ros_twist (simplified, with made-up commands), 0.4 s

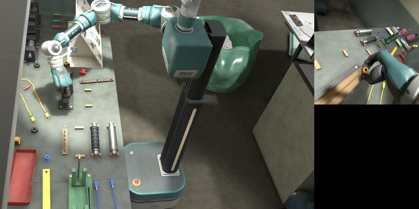R 546 -6 92, -1 -2 -100, -44 90 -1, 18, tips 15 31 124, 24 63 126, 6 64 125, -10 42 56, -22 42 51. Base. Camera 574 1259 1389, -25 -65 -72, -97 18 18

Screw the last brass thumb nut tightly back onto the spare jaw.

twist: {linear: {x: -0.003, y: 0.002, z: 0.000}, angular: {x: -0.01, y: 0.00, z: -1.32}}
gripper: {position: 0.003}
thumb: {thumb_x: 0.003, thumb_y: -0.004, thumb_z: 0.002}
index: {index_x: 0.000, index_y: 0.000, index_z: 0.000}
middle: {middle_x: 0.000, middle_y: 0.000, middle_z: 0.000}
ring: {ring_x: 0.001, ring_y: 0.004, ring_z: -0.004}
little: {little_x: 0.000, little_y: 0.000, little_z: 0.000}
cmd_vel: {linear: {x: 0.000, y: 0.000}, angular: {z: 0.000}}
